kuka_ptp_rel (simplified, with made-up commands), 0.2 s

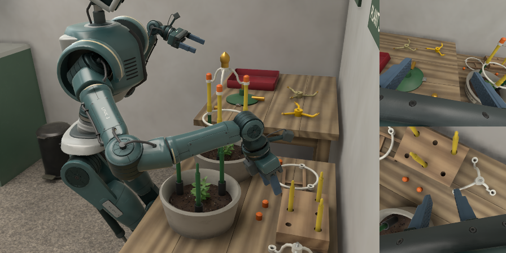R joints 45 53 -40 88 -114 76 -4, 555 -347 201, 34 16 -93, 43 -90 0, 40. L joints -18 30 70 143 -93 83 -18, 320 400 416, 91 -23 -35, -28 -96 -9, 110. Torso joints 409. Base. Camera 414 -1203 776, -8 90 -42, 100 7 -4

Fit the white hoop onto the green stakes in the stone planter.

SET_base({forward 2.6, left 27.6, turn_left 1.95})
